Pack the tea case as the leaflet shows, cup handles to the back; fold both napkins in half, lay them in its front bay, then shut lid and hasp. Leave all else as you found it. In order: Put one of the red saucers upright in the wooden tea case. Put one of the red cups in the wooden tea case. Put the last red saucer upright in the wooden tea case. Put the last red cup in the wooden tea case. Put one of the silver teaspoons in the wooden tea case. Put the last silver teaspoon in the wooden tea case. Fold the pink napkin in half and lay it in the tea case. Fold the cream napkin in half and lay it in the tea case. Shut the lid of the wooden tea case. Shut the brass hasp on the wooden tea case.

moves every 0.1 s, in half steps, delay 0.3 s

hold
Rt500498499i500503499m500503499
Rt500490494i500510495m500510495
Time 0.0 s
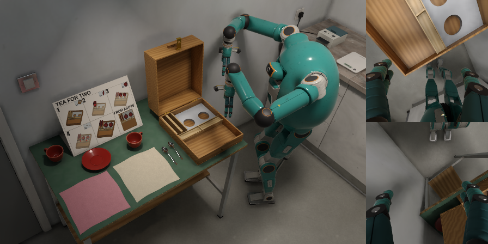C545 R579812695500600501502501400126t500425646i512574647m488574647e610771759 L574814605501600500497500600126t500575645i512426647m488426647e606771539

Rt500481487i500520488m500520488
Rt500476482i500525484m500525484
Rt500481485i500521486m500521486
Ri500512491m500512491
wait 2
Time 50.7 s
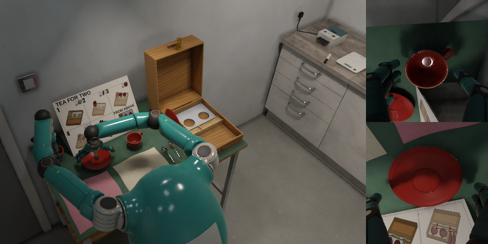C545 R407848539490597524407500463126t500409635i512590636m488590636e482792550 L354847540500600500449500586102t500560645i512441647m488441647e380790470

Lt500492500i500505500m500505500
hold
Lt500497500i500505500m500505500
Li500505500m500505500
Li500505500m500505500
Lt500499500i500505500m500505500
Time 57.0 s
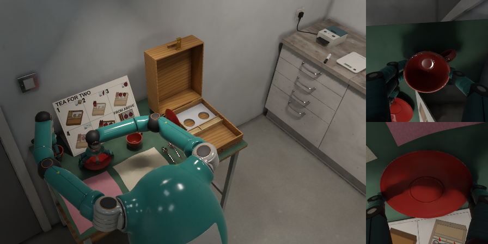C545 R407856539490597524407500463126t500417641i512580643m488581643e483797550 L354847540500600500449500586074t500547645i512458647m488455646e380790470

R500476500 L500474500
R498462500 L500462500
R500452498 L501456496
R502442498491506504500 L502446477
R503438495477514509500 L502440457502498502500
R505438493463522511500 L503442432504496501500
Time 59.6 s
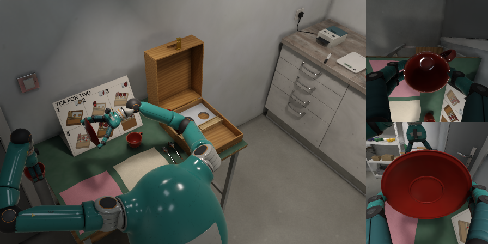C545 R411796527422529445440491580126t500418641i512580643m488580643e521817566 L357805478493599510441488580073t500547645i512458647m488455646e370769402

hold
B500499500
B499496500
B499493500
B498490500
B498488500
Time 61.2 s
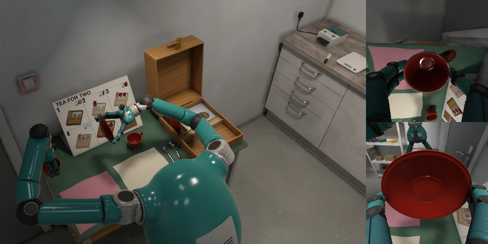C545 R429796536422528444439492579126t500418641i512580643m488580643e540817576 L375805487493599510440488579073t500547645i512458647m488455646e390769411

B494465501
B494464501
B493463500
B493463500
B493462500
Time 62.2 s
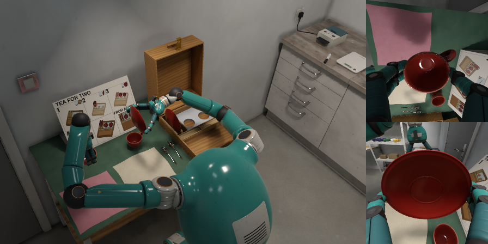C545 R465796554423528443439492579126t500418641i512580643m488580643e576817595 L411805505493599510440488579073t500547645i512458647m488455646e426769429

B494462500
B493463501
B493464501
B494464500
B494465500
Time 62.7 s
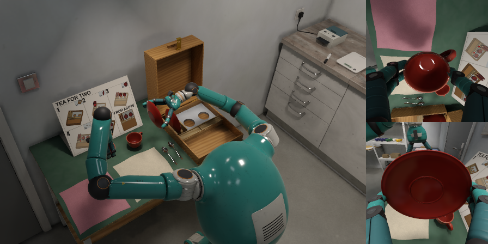C545 R484796564423528443439492579126t500418641i512580643m488580643e595817605 L431805515493599510440488579073t500547645i512458647m488455646e446769439

B494467500
B494469500
B495471501
B495473501
B495475500
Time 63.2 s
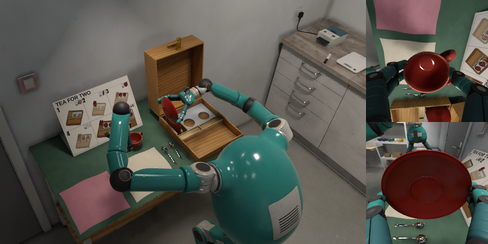C545 R501796573423528443439492579126t500418641i512580643m488580643e612817613 L448805524493599509440488579073t500547645i512458647m488455646e463769448

B496476500
B497479500
B497481500
B497484500
B497486500
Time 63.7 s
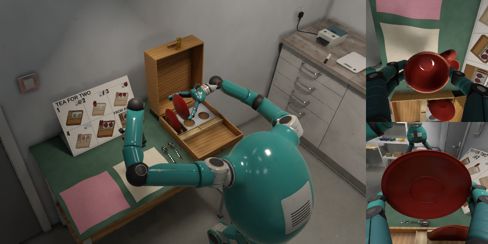C545 R514796579423528443439491579126t500418641i512580643m488580643e624817620 L461805530493599510440488579073t500547645i512458647m488455646e475769454

B498489500
B499492500
B499494500
hold
hold
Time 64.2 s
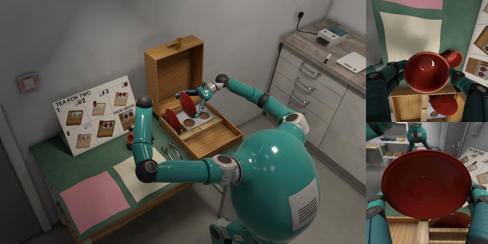C545 R521796583423528443439491579126t500418641i512580643m488580643e631817623 L468805534493599510440488579073t500547645i512458647m488455646e482769457

hold
hold
hold
hold
R494512513
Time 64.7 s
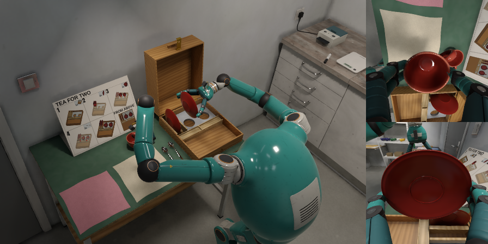C545 R522796583423528443439491579126t500418641i512580643m488580643e631817623 L469805534493599510440488579073t500547645i512458647m488455646e482769457

R487526529
R480540543
R476550552500502500500
R473556558
R473558558
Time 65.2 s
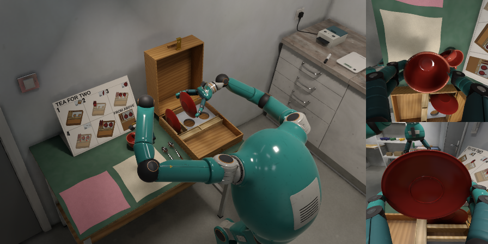C545 R520800588423528443439492579126t500418641i512580643m488580643e630820622 L469805534493599510440488579073t500547645i512458647m488455646e482769457

R471558549
R472558534
R476548515502502500500
R483536497
R491520494
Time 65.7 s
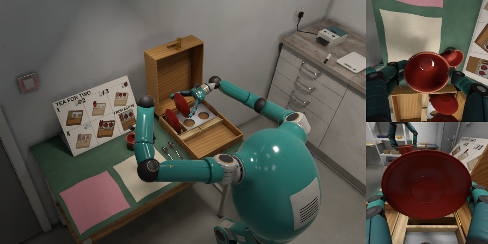C545 R512816602422528443439492579126t500418641i512580643m488580643e625825618 L469805534493599509440488579073t500547645i512458647m488455646e482769457

hold
hold
hold
R502514500497498505500
R504528499493498507500
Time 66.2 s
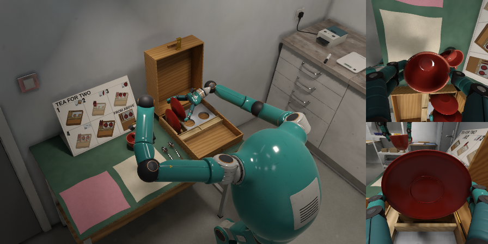C545 R509822603422528444440491580126t500418641i512580643m488580643e623827616 L469805534493599510440488579073t500547645i512458647m488455646e482769457

R504534499
R504532499
R504530501t500515506m500486506
R505528503500498500500
R502516502
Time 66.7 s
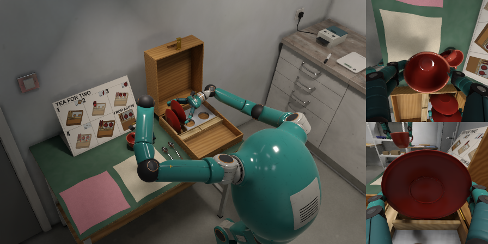C545 R509829603422524443440491579126t500418641i512580643m488580643e624833613 L469805534493599510440488579073t500547645i512458647m488455646e482769457

hold
hold
hold
R500504500
R500508500
R502510500
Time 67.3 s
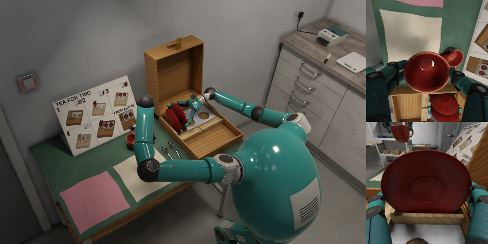C545 R510833603422524442439491579126t500417641i512580643m488580643e624834612 L469805534493599510440488579073t500547645i512458647m488455646e482769457

R502510500
R500510500
R500510500
R500512500
R502512500
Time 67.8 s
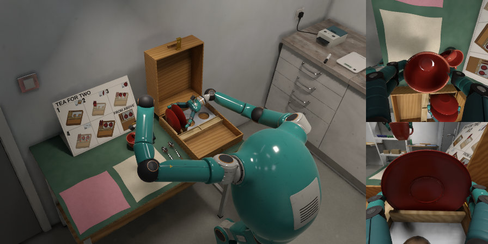C545 R510836603422524442439491579126t500417641i512580643m488580643e624835611 L469805534493599510440488579073t500547645i512458647m488455646e482769457

R502510500
R500508502
R500510502
R500512500
R500498500
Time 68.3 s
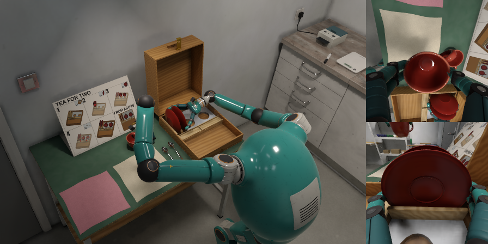C545 R510838603422524442439491579126t500417641i512580643m488580643e625837611 L469805534493599510440488579073t500547645i512458647m488455646e482769457

hold
hold
R500500500
hold
hold
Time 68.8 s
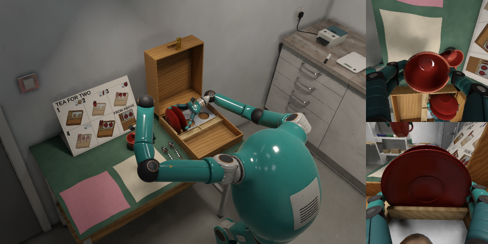C545 R510838603422524442439491579126t500417641i512580643m488580643e625837611 L469805534493599510440488579073t500547645i512458647m488455646e482769457

Rt500510504i500493503m500492503
Rt500502501i500499501m500499501
Rt500499499i500501499m500501499
Rt500498498i500502498m500503498
Rt500497498i500503498m500503498
Rt500494496i500507495m500508494
Rt500493495i500507495
Rt500496497i500506496
hold
Ri500502499
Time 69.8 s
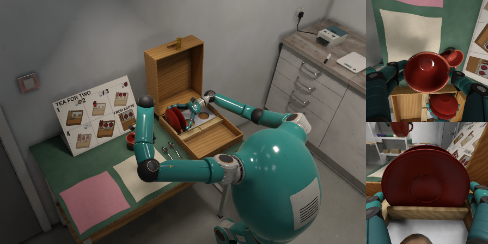C545 R510838603422524442439491579126t500412637i512585639m488586639e624837611 L469805534493599510440488579073t500547645i512458647m488455646e482769457

hold
hold
R514494511 L524502506500504500500
R529486523 L549508511498510500500
R536476526 L575512518496516501500
R533464522 L593514525496518499500
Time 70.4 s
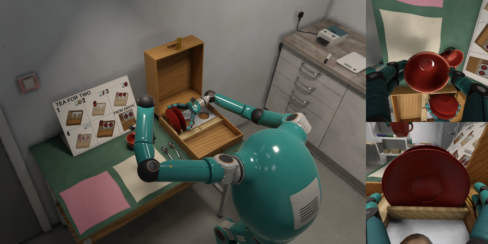C545 R511838604422524442439491579126t500409635i512589636m488590636e625837611 L471806534493599510441488580073t500547645i512458647m488455646e482769457

R531440520 L598514534498520498500
R533422522502500500500 L594512543498520498500
R554434526510502488500 L590510554496518499500e488508584
R578454534518504478500 L586508563498514498500e495506599
R591470537519504474500 L583506569498512498500e502504604
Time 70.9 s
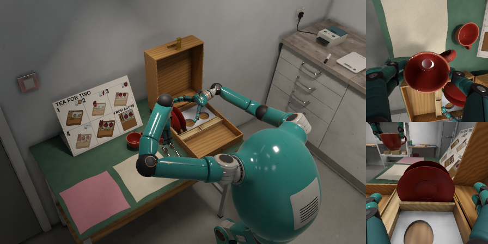C545 R520825610422525443439491579126t500409635i512589636m488590636e632832617 L495809543495600508455491589073t500547645i512458647m488455646e479770468

R593482537519502474500 L577506572498514500500
R595482536523502471500e568436525 L572504577498514500500
R595482536524502469500e565430522 L571504580498512498500
R595484536523502471500e560436515 L569506582498512498500
R595488536523502471500 L566506585500514500500e543484593
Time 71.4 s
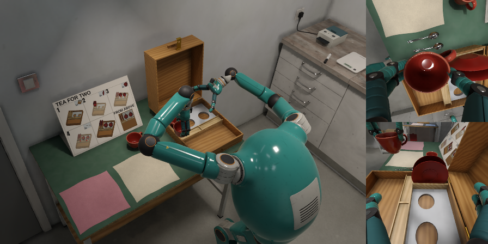C545 R545817620429553453440490579126t500409635i512589636m488590636e651816626 L517812562496600505468494594073t500547645i512458647m488455646e481772498

R595482536523504471500 L564504587500514500500e552476586
R594484534523504471500 L560506588500512500500
R593486537523502471500 L553512592500512498500
R593486537520502469500 L547518593500514498500
R592486535522504469500 L539526594498516500500
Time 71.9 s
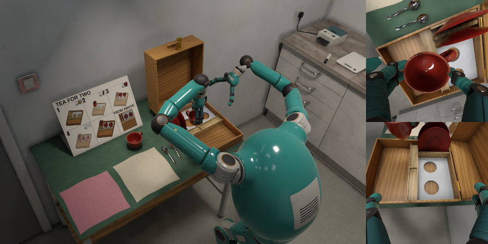C545 R572814631446579471440489580126t500409635i512589636m488590636e667800628 L535814586497600503479496598073t500547645i512458647m488455646e494769525

R592486535523504471500 L531530596498516500500
R594486534523504471500 L523536597500516500500
R592486535523504471500 L519542596500516500500
R591488535521502471500 L515552585500514500500
R586488534521502471500 L511558567500510500500
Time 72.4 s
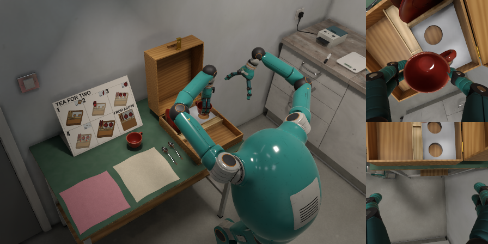C545 R598810642470595491440488579126t500409635i512589636m488590636e679788625 L545821612498600501494499600073t500547645i512458647m488455646e515774545

R570490525516502478500 L505558538502506500500
R548494517511502486500 L500550512
R524498509506502491500 L496530501
hold
hold
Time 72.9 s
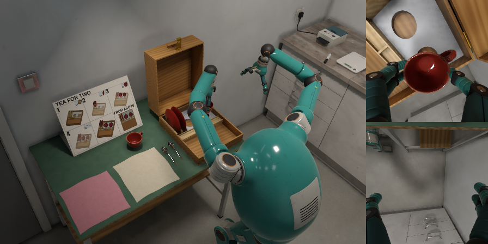C545 R619808650491599508440488579126t500409635i512589636m488590636e688780621 L548836627498600500502500600073t500547645i512458647m488455646e530781554

hold
L498514502
L496526503500498502500
L498530502
L500524502
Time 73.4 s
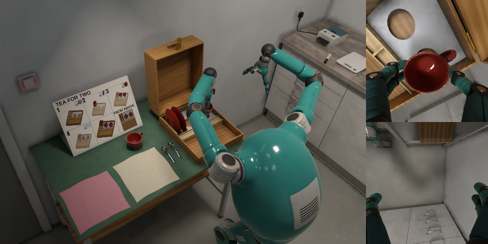C545 R620808650492599509440488579126t500409635i512589636m488590636e688780621 L548839627498600501502499600073t500547645i512458647m488455646e530783554

L500514500
hold
hold
hold
L500504500
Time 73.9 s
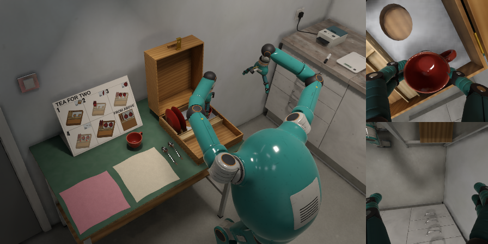C545 R620808650492599509440488579126t500409635i512589636m488590636e688780621 L548844627497600501501499600073t500547645i512458647m488455646e530786554

L500508500
L500510500
L500510500
L500498500
L500498500
hold
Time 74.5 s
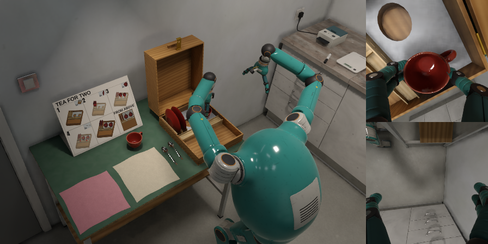C545 R620807650492599509440488579126t500409635i512589636m488590636e688780621 L547846627498600501501499600073t500547645i512458646m488455646e530786554

hold
hold
hold
Lt500490499i500508499m500508501
Lt500495500i500504500m500504501
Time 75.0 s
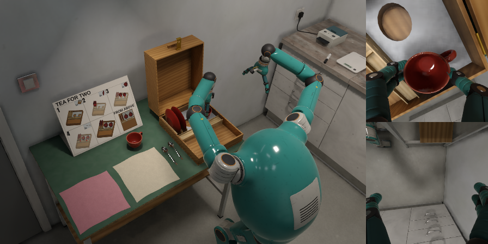C545 R620808650492599509440488579126t500409635i512589636m488590636e688780621 L547845627498600501501499600073t500547646i512458646m488455646e530786554

Lt500501500i500499500m500499500
Lt500502500i500498500m500499499
Lt500503500i500497500m500497499
Lt500504500i500496500m500496500
Lt500508500i500490500m500492500
Lt500506500
Lt500503500
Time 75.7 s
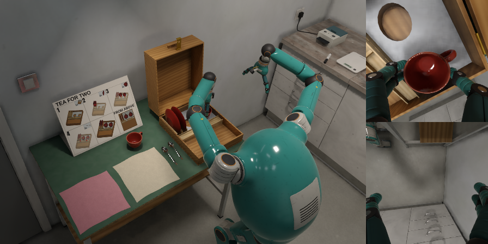C545 R620808650492599509440488579126t500409635i512589636m488590636e688780621 L547845627498600501501499600079t500549645i512455647m488453646e530786554

Lm500498500
hold
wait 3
L500478500
L502456498
L505440495
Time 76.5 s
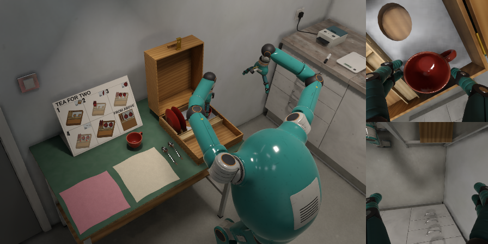C545 R620808650492599509440488579126t500409635i512589636m488590636e688780621 L547845627498600501501499600092t500555646i512446647m488446646e530786554

L502432489t500502500i500498500m500499500
L483426477
L458430463500498500500t500503500i500497500m500497500
L437438457500496498500t500503500i500497500
L426448455t500503500i500497500m500497500
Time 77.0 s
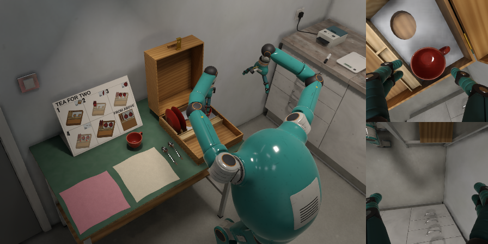C545 R620808650492599509440488579126t500409635i512589636m488590636e688780621 L548831625497600501501499600093t500556646i512445647m488445646e527777553

L419460453498498498500m500497500
L415468452498496500500
L413478450t500501500i500499500
L410486448498498498500
L410494448
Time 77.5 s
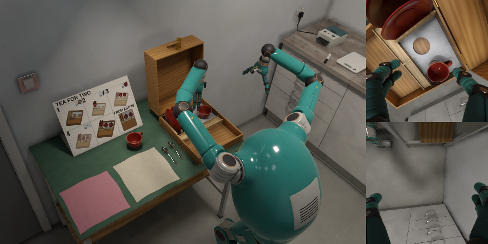C545 R620808650492599509440488579126t500409635i512589636m488590636e688780621 L528816613498600501498499600101t500559646i512442647m488442646e508771540

L410496448500498500500
L410498448500498500500
L411500450
L411502450498498500500
L410504448498496500500
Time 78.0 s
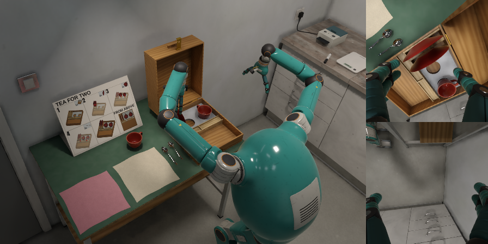C545 R620808650492599509440488579126t500409635i512589636m488590636e688780621 L504813599499600501496499600102t500560646i512441647m488441646e493771524

L413508450
L413514450500498498500
L413520450500498498500
L413530452500496500500
L418538455500496500500
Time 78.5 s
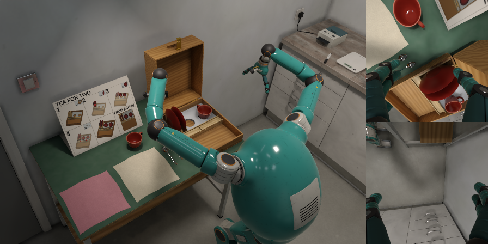C545 R620808650492599509440488579126t500409635i512589636m488590636e688780621 L479815584499600500494500600102t500560646i512441647m488441646e485773510

L422546456
L438558465500498500500
L457568476
L479562488
L495548497
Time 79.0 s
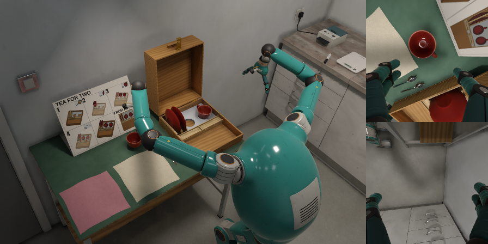C545 R620808650492599509440488579126t500409635i512589636m488590636e688780621 L456825571500600500492500600102t500560646i512441647m488441646e481778501

L500526500
L500508502
hold
hold
L496506499500502500500
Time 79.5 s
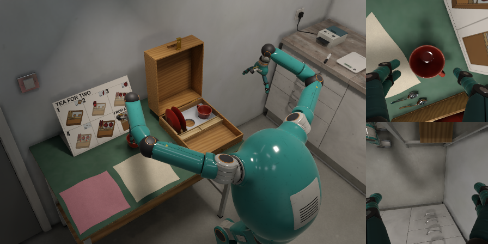C545 R620808650492599509440488579126t500409635i512589636m488590636e688780621 L452837569500600500491500600102t500560646i512441647m488441646e480783499

L492514500500506500500
L494528499
L498538500500502500500
L500540500
L500532500
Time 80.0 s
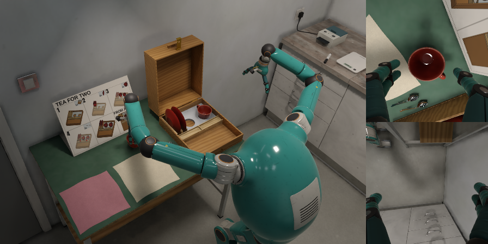C545 R620808650492599509440488579126t500409635i512589636m488590636e688780621 L451841569500600500494500600102t500560646i512441647m488441646e480785499

L500518500
hold
hold
Lt500494500i500505500m500506500
hold
